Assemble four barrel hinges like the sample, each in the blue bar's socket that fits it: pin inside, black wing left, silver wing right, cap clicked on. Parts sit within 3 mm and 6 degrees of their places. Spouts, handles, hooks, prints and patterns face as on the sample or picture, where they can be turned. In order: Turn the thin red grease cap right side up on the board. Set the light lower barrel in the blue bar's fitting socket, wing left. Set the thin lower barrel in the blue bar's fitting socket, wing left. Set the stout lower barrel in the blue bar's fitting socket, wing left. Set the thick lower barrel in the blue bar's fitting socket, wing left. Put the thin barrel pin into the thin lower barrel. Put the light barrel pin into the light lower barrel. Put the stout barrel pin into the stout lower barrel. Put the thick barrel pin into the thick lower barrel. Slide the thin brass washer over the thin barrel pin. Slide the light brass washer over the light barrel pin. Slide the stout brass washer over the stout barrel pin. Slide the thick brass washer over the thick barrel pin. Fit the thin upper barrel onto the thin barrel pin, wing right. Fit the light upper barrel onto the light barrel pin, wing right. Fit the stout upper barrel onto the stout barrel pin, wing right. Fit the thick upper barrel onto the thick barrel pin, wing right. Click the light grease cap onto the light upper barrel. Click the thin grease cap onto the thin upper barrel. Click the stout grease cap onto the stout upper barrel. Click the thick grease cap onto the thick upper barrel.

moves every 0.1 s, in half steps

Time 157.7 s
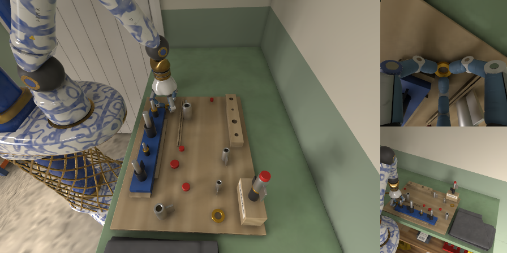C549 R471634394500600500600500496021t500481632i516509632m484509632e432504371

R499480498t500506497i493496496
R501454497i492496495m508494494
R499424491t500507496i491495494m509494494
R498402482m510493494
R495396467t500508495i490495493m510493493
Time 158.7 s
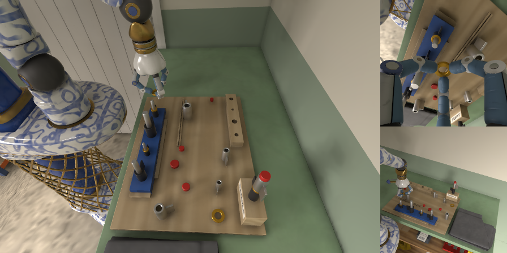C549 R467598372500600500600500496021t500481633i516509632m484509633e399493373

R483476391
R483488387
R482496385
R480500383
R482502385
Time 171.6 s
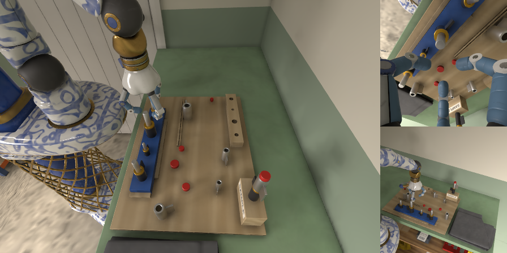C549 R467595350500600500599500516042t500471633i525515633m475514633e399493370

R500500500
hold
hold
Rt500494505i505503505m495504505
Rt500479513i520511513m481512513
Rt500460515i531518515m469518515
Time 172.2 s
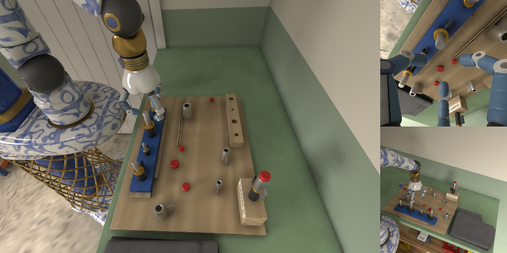C549 R467595350500600500599500516067t500458642i536521642m464521642e399493370

Rt500459509i536521509m464521509
Rt500470501
Rt500483498i517510498m483510498
hold
hold
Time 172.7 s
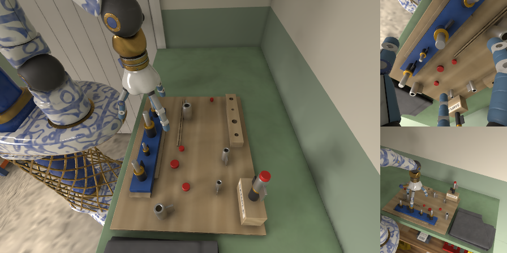C549 R467595350500600500599500516142t500418647i570541647m430541647e399493370

R516504487500498500500t500505500i498499500m502499500
R530510473t500513500i492495500m507495500
R541516461i490494500m510494500
R546518457t500510499i491495499m509495499
R550518455500498500500t500506499i491495499m509495499
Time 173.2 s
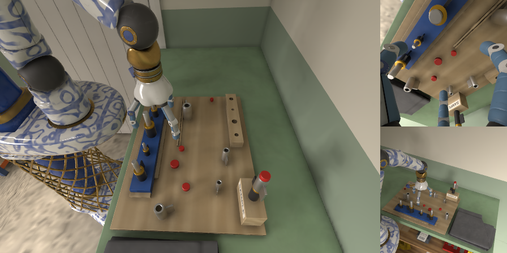C549 R476599342500600500598500517120t500432647i559534647m441534647e407495363

R551518454t500505500i491495500m509495500e547522455
R551518454499498498500t500505500i490494500m510494500
R550518455t500506500i489494500m511494500
R549518458499498498500t500507500i490494500m510494500
R550520455t500508500i490494500m510494500
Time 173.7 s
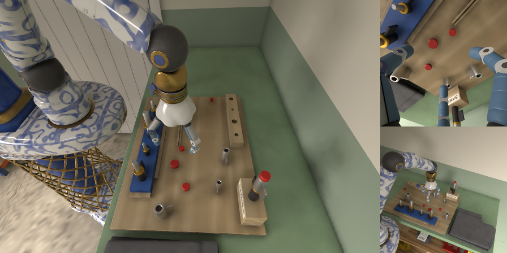C549 R490603330499600500598500519092t500441647i545526647m455526647e420502352

R548520454499498498500t500508500i490494500m510494500
R550518455t500508500i490494500m510494500
R549520458499498498500t500508500i490494500m510494500
R548522456t500509500i490494500m510494500
R550522455499498498500t500512500i489494500m511494500
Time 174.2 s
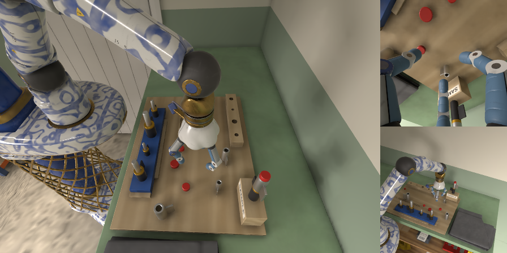C549 R503609319500600500598500521061t500454647i530517647m470517647e432511344

R548524456t500512500i495497500m505497500
R546528457499498498500t500512500i495497500m505497500
R544532461t500512500
R533536471t500503499i494497498m506497498
R523534480t500502500i499499500m501499500
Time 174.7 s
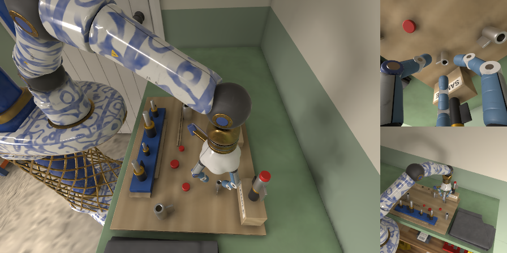C549 R513617309500600500598500522039t500469646i522513646m477513646e442524337

R512520490t500501500i499500500m501500500
Rt500508498i494497498m506497498
Rt500502500i501500500m499500500
Rt500502500i498499500m502499500
R500502500t500500501i500500501m500500501
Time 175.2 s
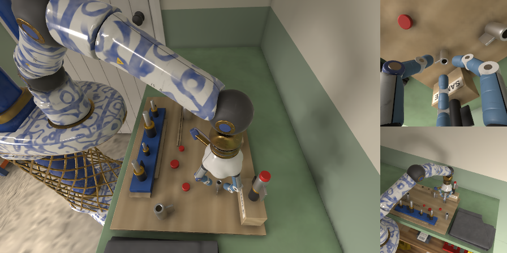C549 R514619308500600500598500522035t500473646i521512646m479512646e444527336

R500510500t500504501i497499501m503499501
R503520501i497498501m503498501
R503528501t500505500i496498500m504498500
R501530502t500506500i496497500m504497500
R500526500t500506500i495497500m505497500
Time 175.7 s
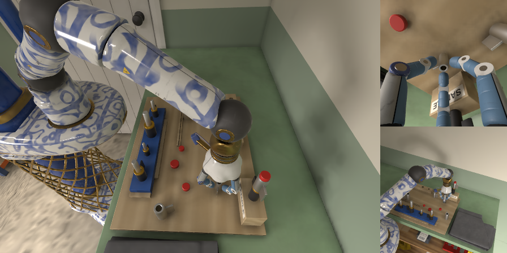C549 R515625309500600500598500522023t500480647i516509647m484510647e445529335

R500518500t500505500
R500508500t500506500i495497500m505497500
Rt500506500i495497500m505497500
Rt500501499i499499499m501499499
Rt500506496i492495495m508495495
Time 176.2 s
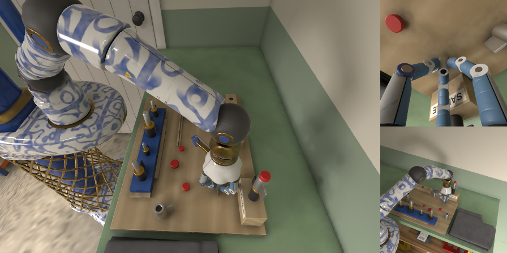C549 R515627309500600500598500522015t500484647i513508648m487508647e446530335

Rt500512493i485491490m515491490
Rt500516491i480489487m519489487
R498496501t500515492i481489488m518489488
R495480503t500514493
R486460507500498500500m517489489
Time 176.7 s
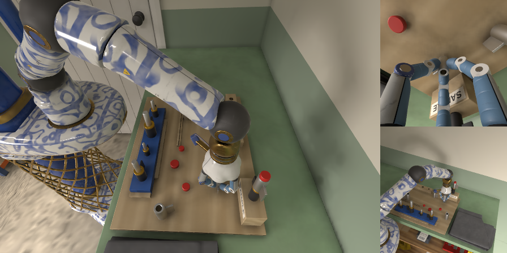C549 R514624309500600500598500522012t500486646i512507646m489507646e445529335

R458446520500496500500
R431442534500492500500
R413446543501488502500
R408454546501486502500
R407460547501486502500
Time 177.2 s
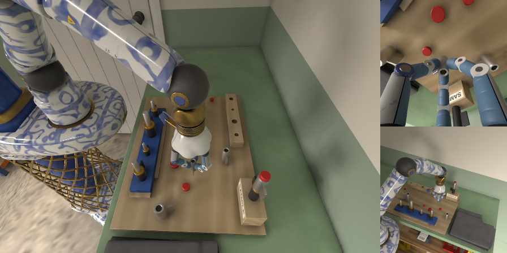C549 R495611318501600500595499531012t500485646i512507646m488507646e430511342

R403462550501486502500
R403464550501486502500
R403464550501486502500
R405468548501486502500
R410472545501488502500
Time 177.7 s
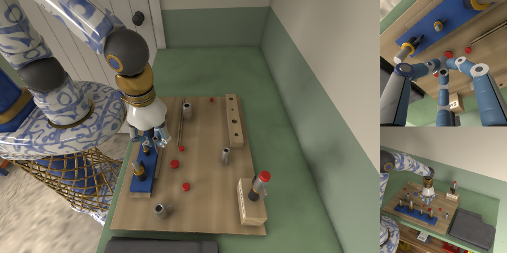C549 R470602331501600500591499542012t500485646i512507646m488507646e409497357

R426484537501490504500
R448496527501492504500
R476502514501496502500
hold
hold
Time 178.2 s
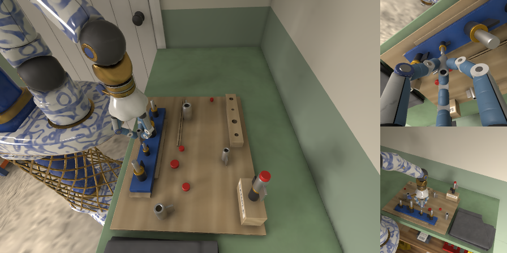C549 R461601335500600500589500546012t500485646i512507646m488507646e400493365

hold
R499514498502516503500
R499526498502528503500
R501528497502522503500
R499522498501510502500i481491489
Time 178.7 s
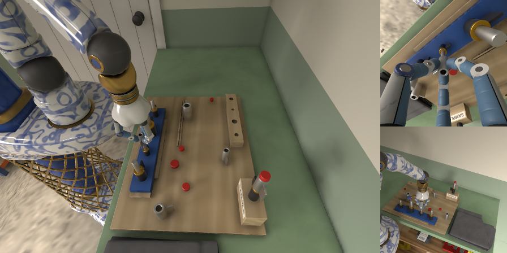C549 R461606335498600501594501533012t500485646i512507646m488507646e403494362

R497526499
R498532501
R500534500
R500530500
R500518500
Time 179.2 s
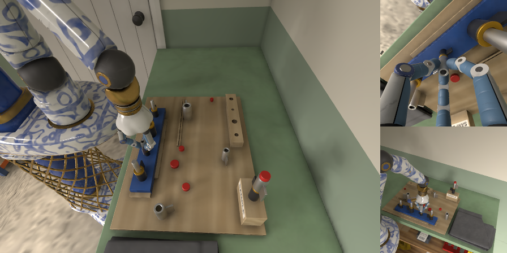C549 R460614335498600501595501532012t500486646i512507646m488507646e407496358

hold
hold
Rt500507497i490495495m509494496
R500498500t500501500i499500500m501500500
Rt500499500i501500500m499500500
Rt500498500i501501500m499501500
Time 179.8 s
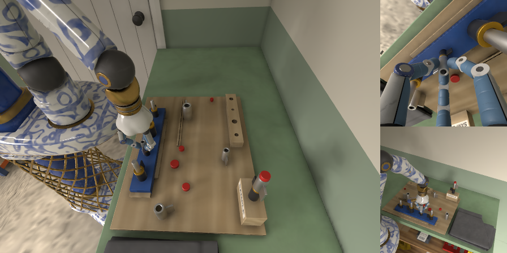C549 R460614335498600501595501533015t500484647i514508647m487508646e407496358

Rt500498499i501501499m498501499
R500498500t500498499i502501499m498501499
R500482500t500492500i508505500m492504500
R506462501t500489501i511506501m489506501
R531450499t500490501
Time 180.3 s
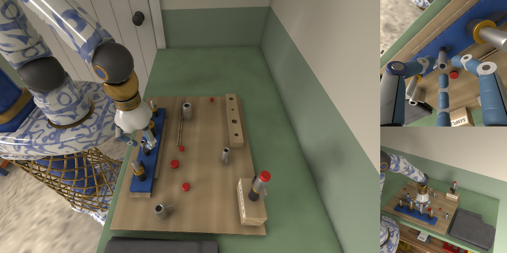C549 R461609335498600501595501533034t500474647i522512647m479512646e405495360

R561450498500498500500i506503500
R586466496500496500500
R600482496499494498500e553524457
R608494496499492498500
R608498493501492497500
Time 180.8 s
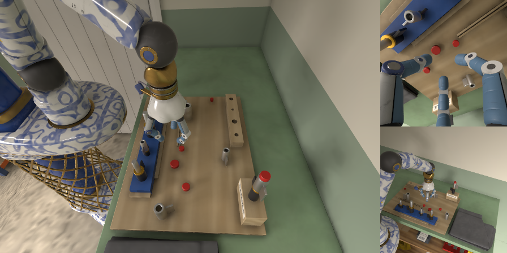C549 R486602334498600501593501537042t500471647i526514646m475514647e416500353

R608502496501492497500
R606506497499492498500
R606514497499492498500
R605524495498494497500
R593540496498494497500
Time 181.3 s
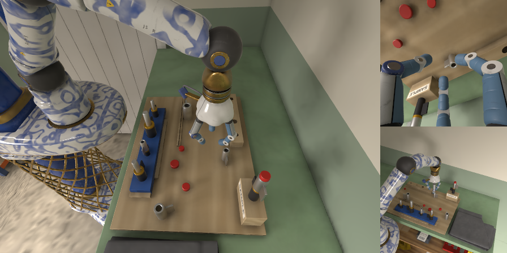C549 R513606333499600500590501543042t500471647i526514646m475514647e436514346

R577554497498492497500
R550556496
R525548498501496497500
R507526500
R500510500
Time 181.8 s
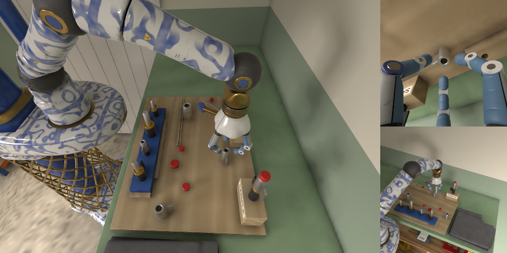C549 R522617333499600501588500547042t500471647i526514646m475514647e447525344

R499500498499500498500
hold
hold
hold
R501510502t500505500i496498500m505497500
R501520502
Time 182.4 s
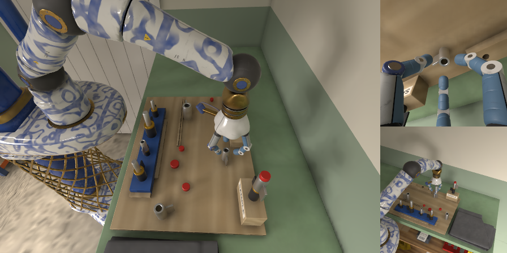C549 R522618333500600500588500547039t500473647i524514646m477513647e447525344

R501530502t500505500i496498500m505497500
R501532502500502500500t500505500i496498500m505497500
R500526500t500505500i496498500m505497500
R500518500t500505500i496498500m505497500
Rt500505500i496498500m505497500
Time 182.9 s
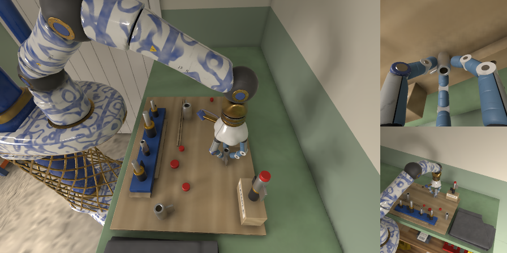C549 R523625333500600500589500546024t500481647i519511646m484509647e449528343

Rt500505500i496498500m505497500
Rt500501500i496498500m505497500
Rt500502499i499499499m503498498
Rt500507497i492495496m509495495
Rt500514493i485491491m515491490
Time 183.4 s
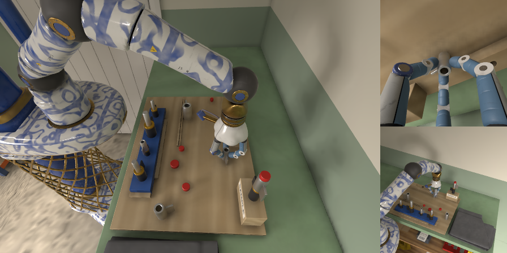C549 R523625333500600500589500546018t500483647i517509646m487508647e449528343

R498496501t500516492i481489489m519489488
R493480504
R483460511
R459446529m517490489
R435442550
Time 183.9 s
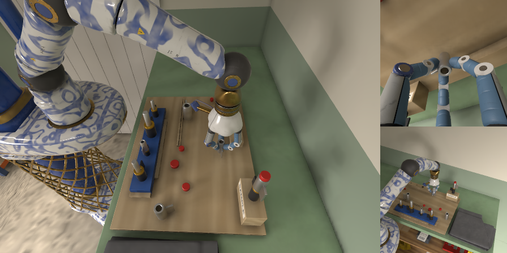C549 R517617337500600500589500546017t500484646i516509646m488507646e445522345

R418444561500502500500
R413452565
R413458565501504502500
R412460566
R412462566
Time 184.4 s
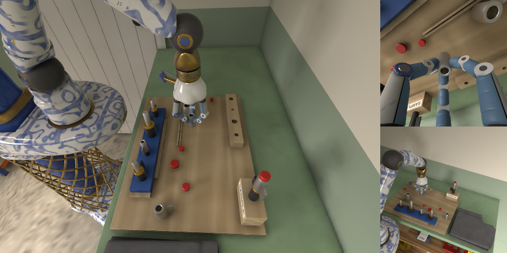C549 R494605354501600500590499544016t500484646i516509646m488507646e425503356

R412464566501502502500
R411464568501504502500
R410464567
R410468567502502503500i481488489m517491490
R413472565
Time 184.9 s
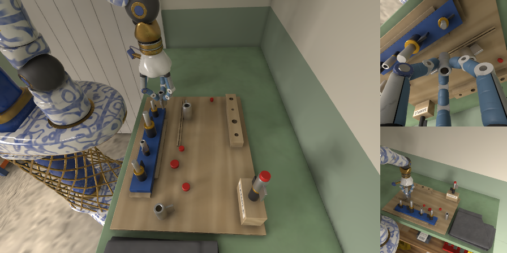C549 R471597371501600500591499542016t500484646i516509646m488507646e402493370

R432484552501502502500
R452494536
R476500518
hold
hold
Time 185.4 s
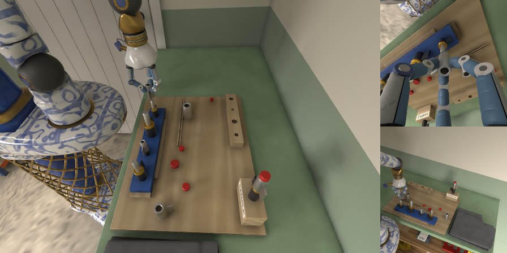C549 R462596377500600500591500541016t500484646i516509646m488507646e391492377

hold
R499510498501506504500
R499522496502510506500
R499524496503508505500
R501520497501504502500
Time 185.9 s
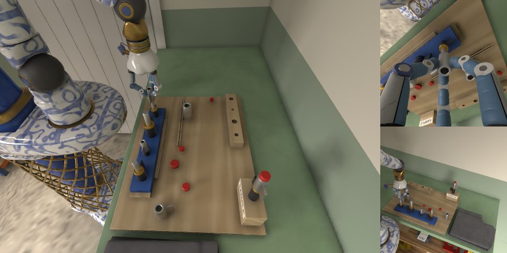C549 R462600377497600501593502537016t500484646i516509646m488507646e395492375

R499520498
R500524500
R500530500
R500534500
R500532500
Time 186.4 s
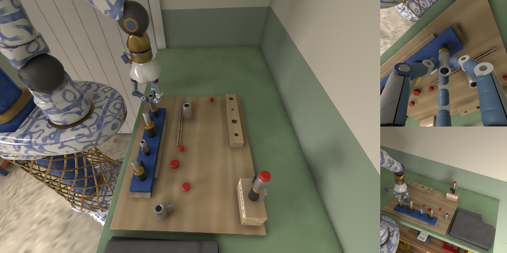C549 R462607376497600501593502536016t500484646i516509646m488507646e400493372

R500526500
R500514500t501515493i481487489m517492491
hold
hold
R500502500
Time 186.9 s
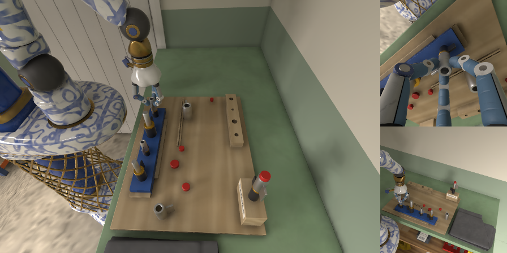C549 R462610377497600501593502536017t500484646i517509646m489508646e403493371

Rt501511495i485491492m512493493
R500500500t500504499i495497498m504498498
Rt500499500i500501500m499500500
R500500500t500499500i501501500m499501500
Rt500498500i501501500m499501500
Rt500498500i502501500m498501500
R500496500t500494500i505503500m494504500
R500478500t500489500i509506500m488506500
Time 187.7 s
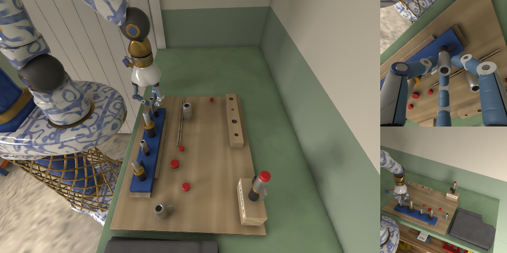C549 R462609377497600501593502536028t500478647i521512647m484510647e403493371

R501456494t500488500i509506500m487506500
R503442469i505503500
R507438438
R514452412500498500500
R515472396
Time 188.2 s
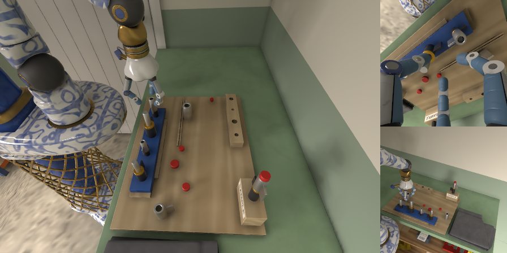C549 R464596363498600501593502537048t500468647i528516647m472516647e396492373

R516486386498496501500
R515492385497496499500
R516496386499496498500
R516498386499496498500
R518502385497496499500e531514446
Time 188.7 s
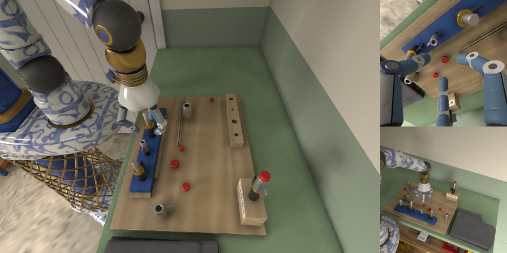C549 R468594333498600502591501540048t500468647i528516647m472516647e403494364

R516506386496496498500
R518510385498496497500
R517516388499496498500
R516528391497496499500
R515540396497494499500
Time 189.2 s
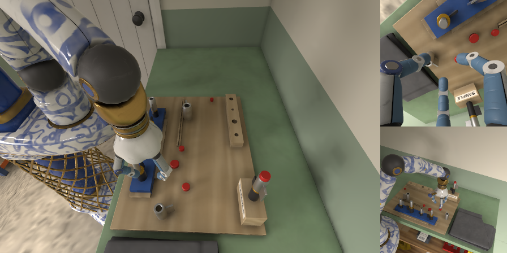C549 R473599304499600501590501544048t500468647i528516647m472516647e412500347

R514558409
R512574425498496497500
R508572454
R504556481
R502530496
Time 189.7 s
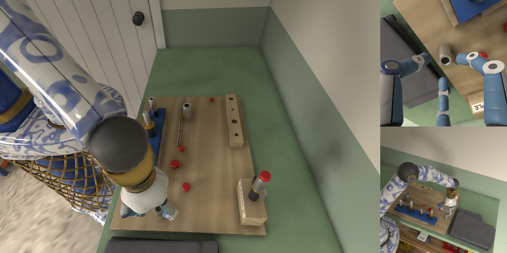C549 R475614290500600501589500546048t500468647i528516647m472516647e420510334

hold
R501502502
R501500502
hold
hold
R501510502t500506500i496497500m505498500
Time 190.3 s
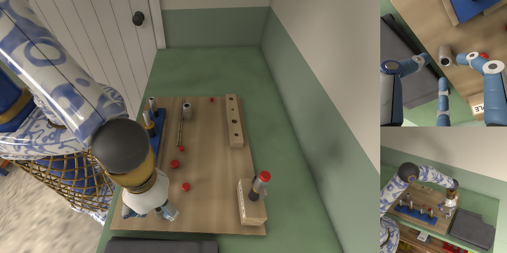C549 R475615290500600500589500546048t500468647i528516647m472516647e420510333

R504520502
R504530502t500506500i495498500
R504532502t500506500i495498500m504497500
R501526502t500506500i495498500m504497500
R500518500t500506500i496497500m504497500
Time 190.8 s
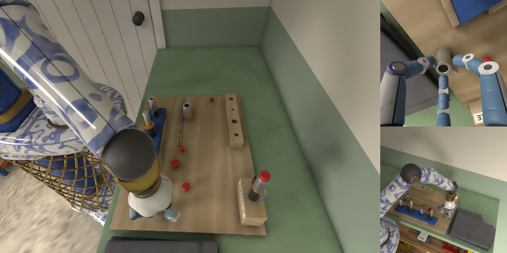C549 R476621291500600500589500546032t500477647i521513647m478512647e423513332

Rt500506500i496497500m505498500
Rt500501500i496497500m505498500
Ri495497500m505498500
Rt500502499i498499499m501499499
R500500500t500509497i492496496m507496496
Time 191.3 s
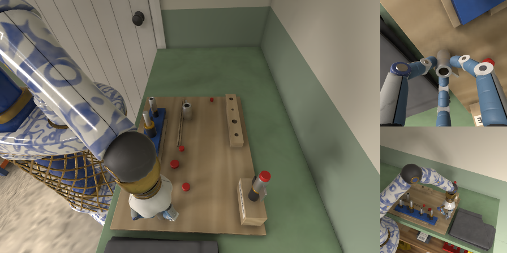C549 R476623291500600500589500546025t500479647i518510647m483510647e423513331

Rt500515494i485492492m514492492
R500496500t500518492i481489489m519489489
R500478500500502500500t500516492
R500458500500508500500i482488489
R498444504500526500500
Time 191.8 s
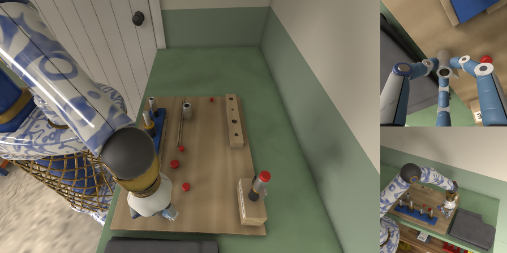C549 R476619291500600500590500544021t500483646i516510646m483510646e422512333

R496436508500548500500
R492434513500570500500
R489436517500582500500
R485440524500588500500
R481444529501590502500
